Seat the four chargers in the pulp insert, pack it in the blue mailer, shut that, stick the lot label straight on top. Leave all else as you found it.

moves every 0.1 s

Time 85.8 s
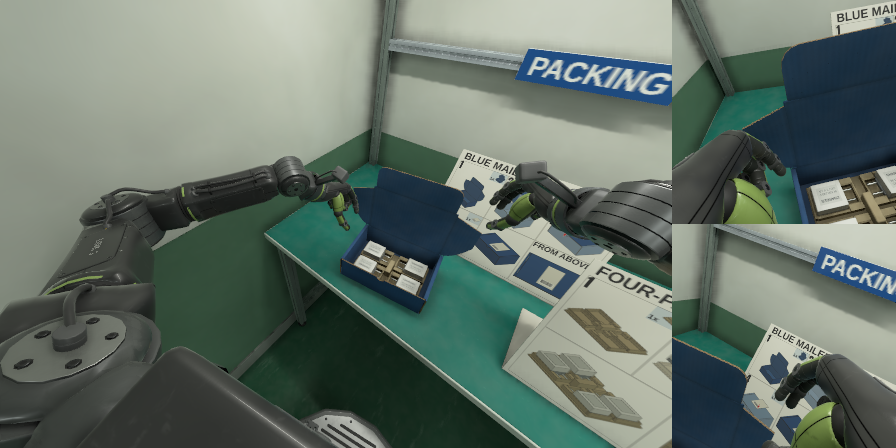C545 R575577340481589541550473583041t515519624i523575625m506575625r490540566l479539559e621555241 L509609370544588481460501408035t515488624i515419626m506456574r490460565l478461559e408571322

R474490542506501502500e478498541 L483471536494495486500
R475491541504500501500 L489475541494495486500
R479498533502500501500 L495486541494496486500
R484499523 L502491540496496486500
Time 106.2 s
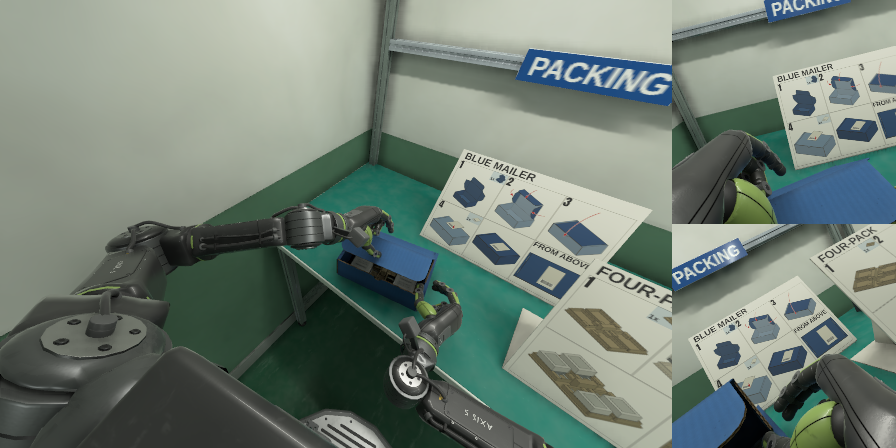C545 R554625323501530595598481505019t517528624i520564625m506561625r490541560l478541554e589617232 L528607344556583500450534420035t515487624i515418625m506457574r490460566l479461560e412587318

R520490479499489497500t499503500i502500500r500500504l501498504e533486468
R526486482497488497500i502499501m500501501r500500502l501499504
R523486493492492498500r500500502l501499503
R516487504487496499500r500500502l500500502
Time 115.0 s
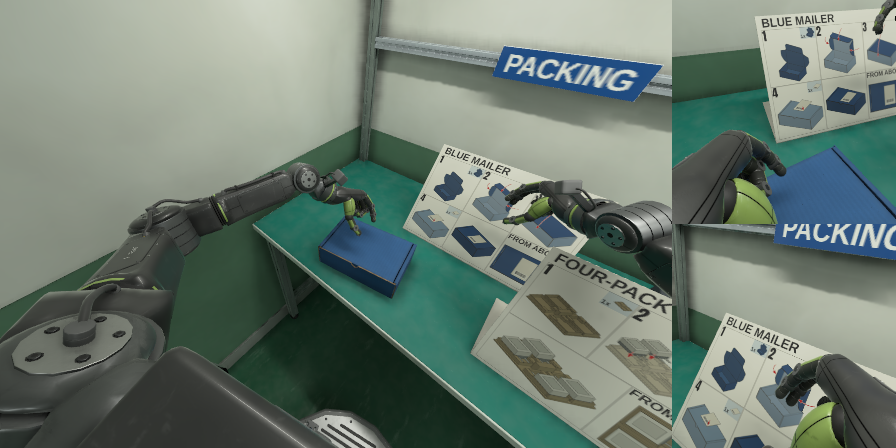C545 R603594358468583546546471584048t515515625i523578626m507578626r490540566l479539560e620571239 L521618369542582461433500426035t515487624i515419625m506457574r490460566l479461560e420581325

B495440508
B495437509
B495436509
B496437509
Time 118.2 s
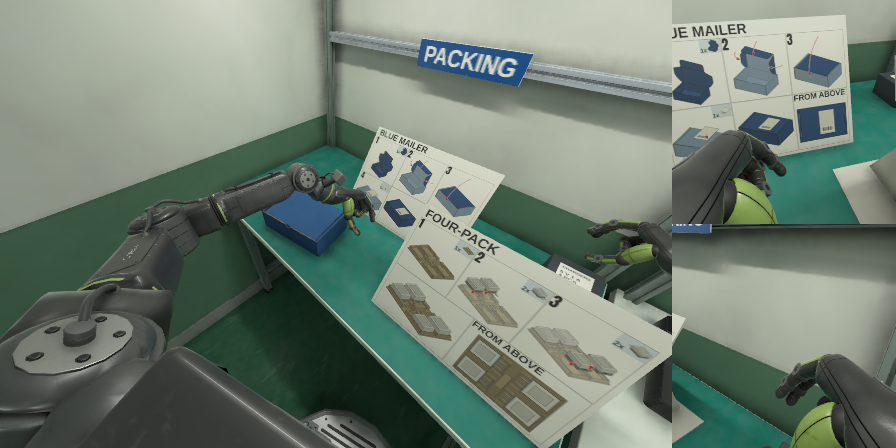C545 R645602335472577558549460577048t515515625i523578626m507578626r490540566l479539560e625574215 L520618369542582461433500426035t515487624i515419625m506457574r490460566l479461560e420581326

R533519461508503498500
R528520459510504498500
R521522458512504498500
R508525463515505497500
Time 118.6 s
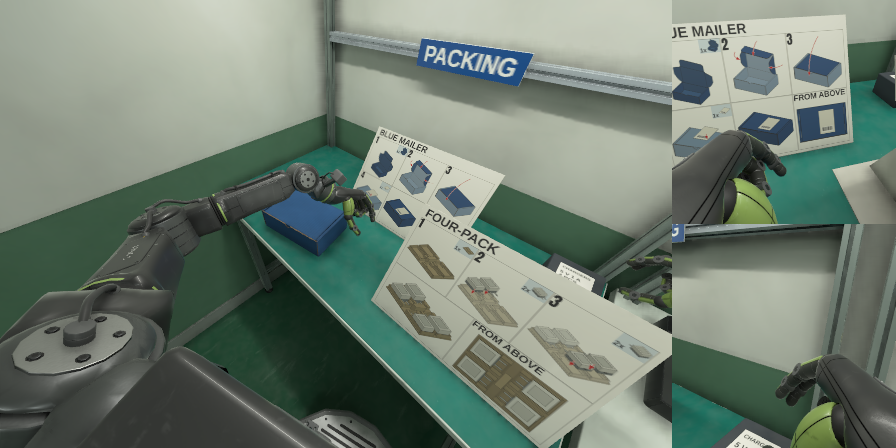C545 R658611318478568570553448567048t515515625i523578626m507578626r490540566l479539560e620586202 L520618369542582461433500426035t515487624i515419625m506457574r490460566l479461560e420581326

R496529470515506497500
R491529481512505497500
R491523492509503498500
R493513499
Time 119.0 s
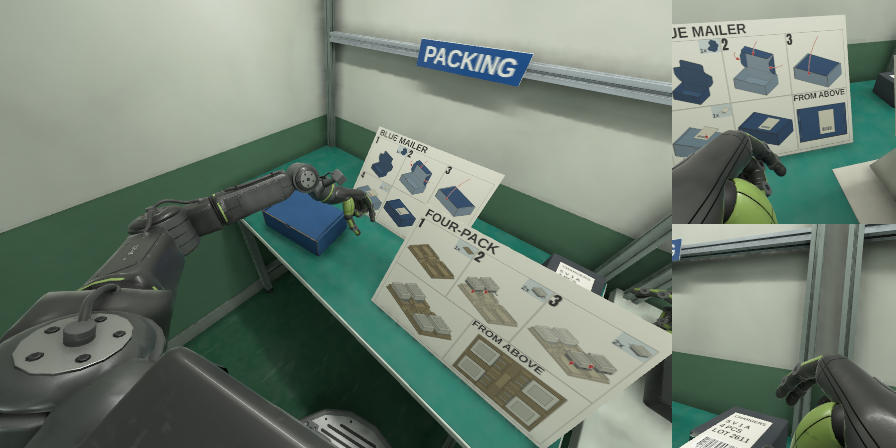C545 R657623310486555582555435553048t515515625i523578626m507578626r490540566l479539560e606606198 L520618370542582462433500426035t515487624i515419625m506457574r490460566l479461560e420581326

R496504501
hold
hold
hold
hold
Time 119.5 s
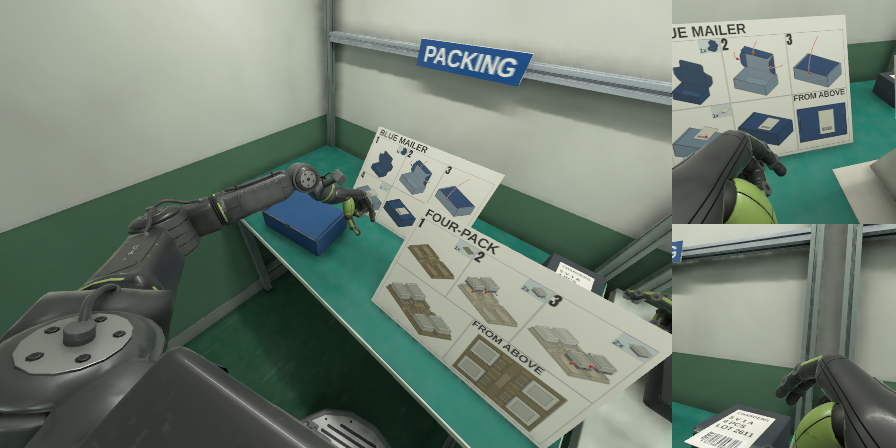C545 R656624310486554583555435552048t515515625i523578626m507578626r490540566l479539560e604608198 L520618370542582462433500426035t515487624i515419625m506457574r490460566l479461560e420581326

R498498500
R498498500
hold
hold
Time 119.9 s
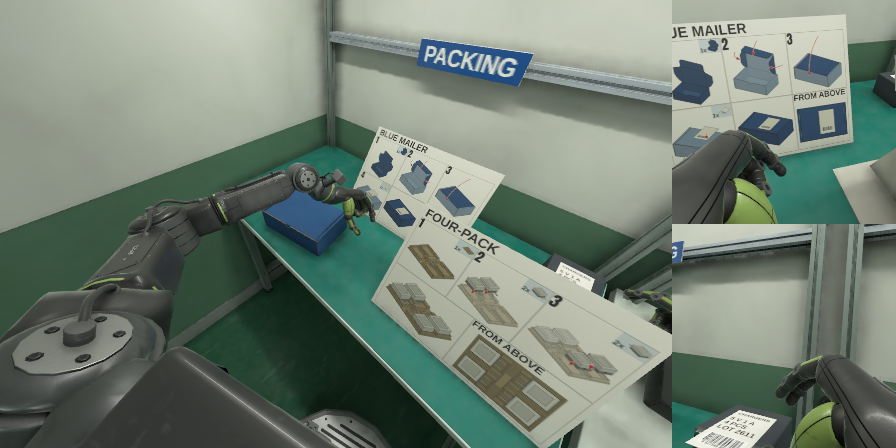C545 R656624310486554583555435552048t515515625i523578626m507578626r490540566l479539560e604608198 L520618370542582461433500426035t515487624i515419625m506457574r490460566l479461560e420581326

R494504501501502497500t500506500i500494500m500494500
R489509504503503493500t500510500
R484514507504504491500t500505500i500494500m500494500
R482516508505505489500t500504500i500495500m500495500
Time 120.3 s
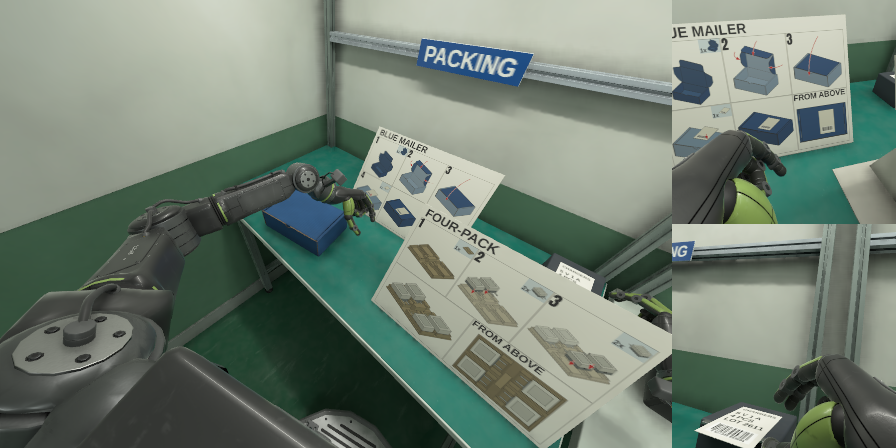C545 R651629312495552585550427547034t515522625i523572626m507572626r490540566l479539560e597614201 L520618370542582461433500426035t515487624i515419625m506457574r490460566l479461560e420581326

R481516509504505489500i500497499m500498499
R483514510504504491500t501508499i500495499m500496499r500500499l500500499
R485508514t500503499i500497499m500498499r499500500l501500500
R487503517501501498500t500507498i500496499m500496499r500500499l500500499e492504515
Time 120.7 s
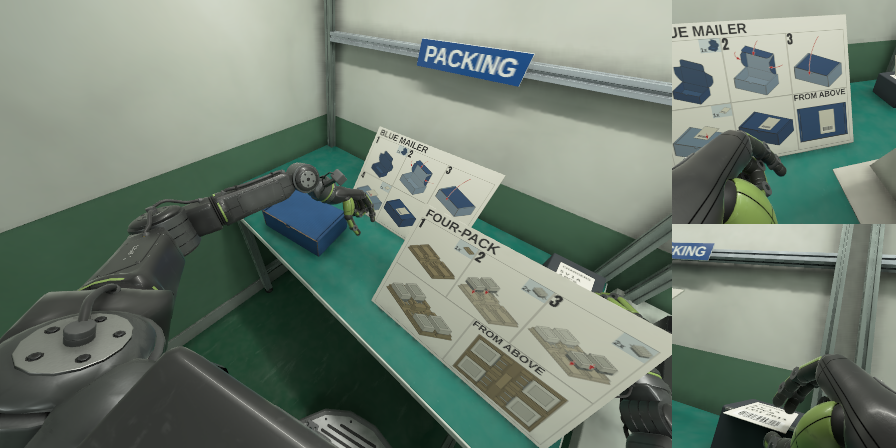C545 R645634318505548588544420541025t515527624i523567625m506568625r490540565l479539559e585623209 L520618370542582461433500426035t515487624i515419625m506457574r490460566l479461560e420581326

R490500517t500498501i500501501m500500501r500500501l500500501
R491501514t500497501m500501501
R495499508
hold
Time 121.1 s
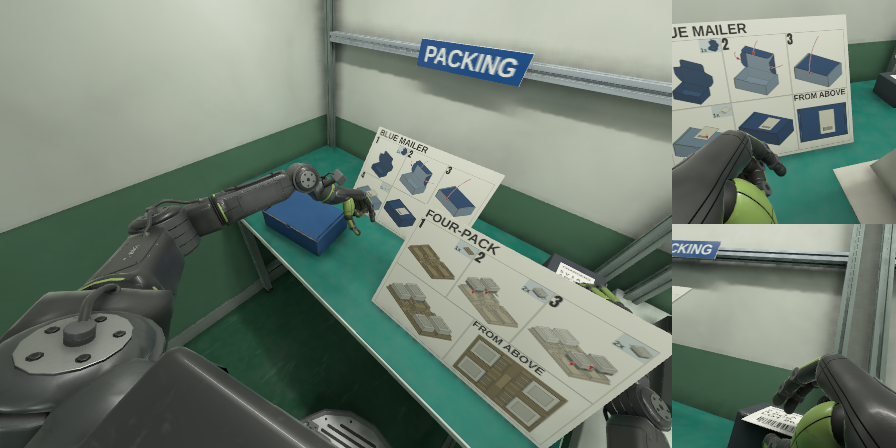C545 R642634323505548588544420541027t515525624i523568626m507568625r490540566l478539560e583624213 L520619370542582461433500426035t515487624i515419625m506457574r490460566l479461560e420581326

hold
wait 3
R500500498
hold
R500499499
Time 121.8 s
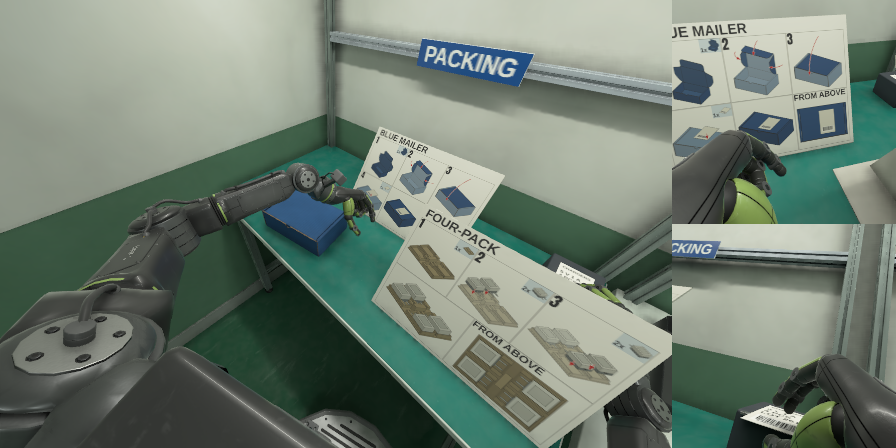C545 R642634323505548588544420541028t515525624i523568626m507568625r490540566l478539560e583624213 L520618370542582461433500426035t515487624i515419625m506457574r490460566l479461560e420581326

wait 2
Rt500506500i500493500m500495500
hold
Rt500506500i500493499m500495500
Rt500505500i500493499m500495500
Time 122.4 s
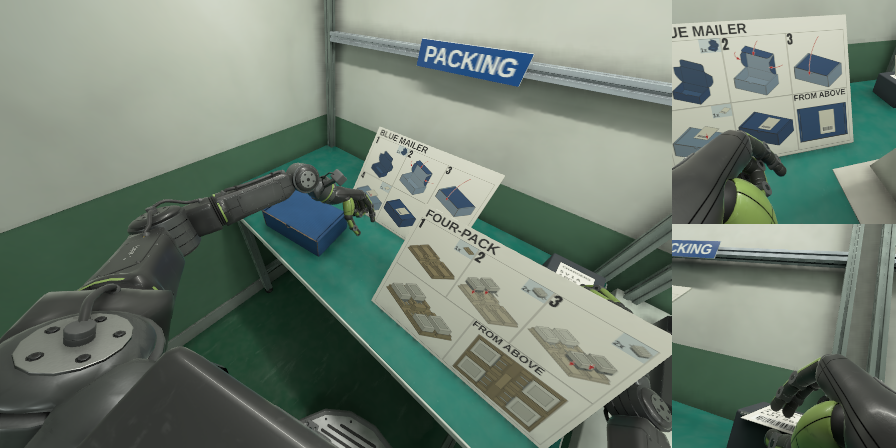C545 R642634323505548588544420541016t515531625i523561626m507563625r490540566l478539560e583624213 L520618370542582461433500426035t515487624i515419625m506457574r490460566l479461560e420581326

Rt500504500i500494500m500495500
Rt500505500m500495500
Rt500505500i500495500m500495500
Rt500505500i500494500m500495500
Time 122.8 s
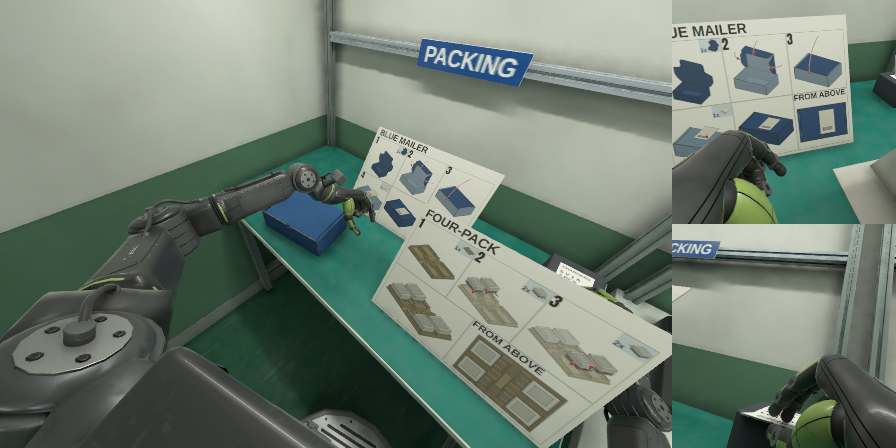C545 R642634323505548588544420541005t515536625i523555626m507557626r490540566l478539560e583624213 L520618370542582461433500426035t515487624i515419625m506457574r490460566l479461560e420581326

Rt500505500m500494500
Rt500501499i500498499m500498499
Rt500507497i499497498m499496497r500500499l501500499
Rt501514495i499495497m499494496r500500497l501500497
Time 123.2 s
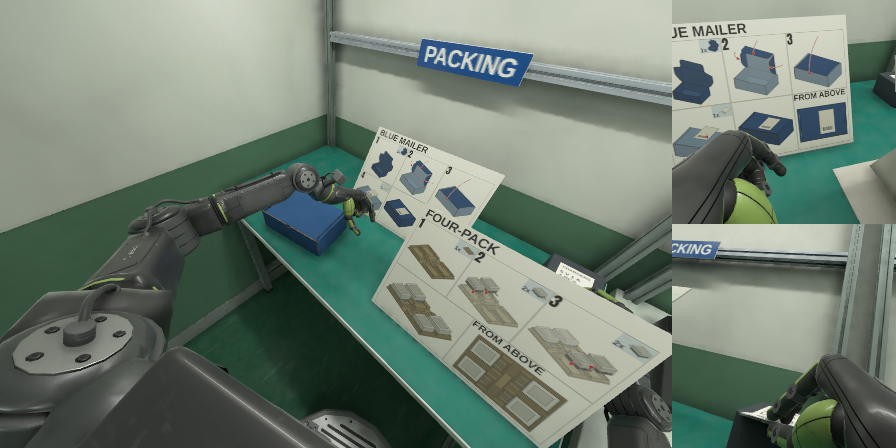C545 R642634323505548588544420541000t515537625i523549625m507555626r490540566l479539560e583624213 L520618370542582461433500426035t515487624i515419625m506457574r490460566l479461560e420581326

Rt502519493i499495497m499492496
Rr500500497l501500497
Ri498495497m499491496r500500497l501500497
Rr500500497
